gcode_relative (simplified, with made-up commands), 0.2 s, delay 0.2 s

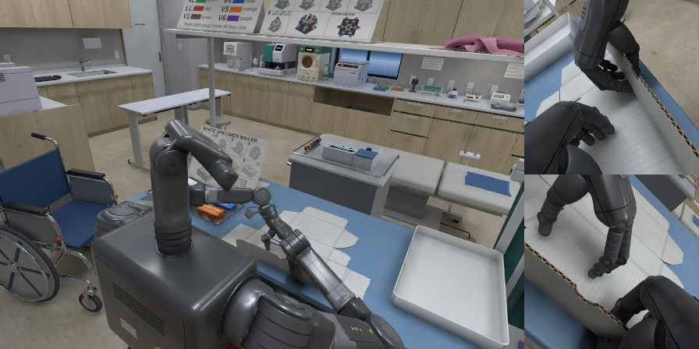R 440 -60 18, -6 -1 -100, 99 12 -6, 0, tips 17 38 122, 22 51 125, 8 51 124, -12 48 121, -28 49 110. L 498 45 20, -10 -2 -99, -5 100 -2, 73, tips 15 -4 125, 21 -91 125, 4 -92 125, -13 -92 121, -28 -94 107. Base. Camera -287 -373 788, 75 48 -45, 56 -83 4

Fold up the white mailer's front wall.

T1 G91 G1 X-14.3 Y1.0 Z0.4 A0.0 B-0.1 C-0.3 S0.0
T1 M100 (middle) 0.5 -0.9 -1.1
T1 M100 (ring) -0.3 -1.1 -0.7
T2 G91 G1 X0.9 Y14.4 Z23.6 A-0.1 B2.7 C6.0 S46.7
T2 M100 (thumb) 0.6 -7.6 -0.5
T2 M100 (index) 0.0 5.1 0.0
T2 M100 (middle) 0.1 3.0 0.0
T2 M100 (ring) 0.0 2.3 0.0
T2 M100 (little) 0.2 1.8 0.1
